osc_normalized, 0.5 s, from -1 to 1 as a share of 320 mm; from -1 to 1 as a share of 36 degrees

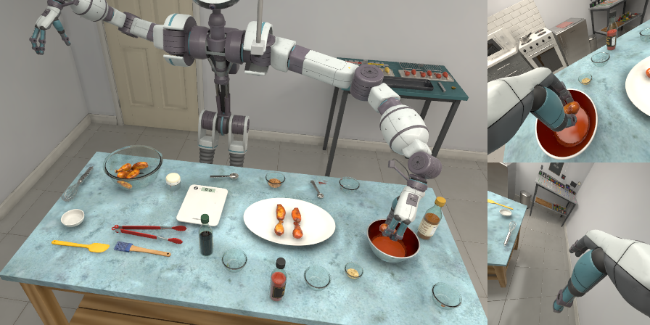R 192 -740 449, 1 0 -100, 94 -34 1, 119, tips 21 -14 152, 30 130 154, 6 130 155. L 639 800 114, -2 -19 -98, -100 6 1, 26, tips 21 -32 153, 30 -79 155, 6 -79 154. Base. Camera 1605 468 1060, -78 -16 -61, -22 97 3

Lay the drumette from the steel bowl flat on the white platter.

[0.000, 0.000, 0.000, 0.000, 0.000, 0.000, -1.00, 0.000, 0.000, 0.000, 0.000, 0.000, 0.000, 0.000, 0.000, 0.000, -0.023, -0.291, 0.080, 0.067, 0.041, -0.759, 0.81, 0.000, 0.000, 0.000, 0.000, 0.000, 0.000, 0.000, 0.000, 0.000, 0.000, 0.000, 0.000]
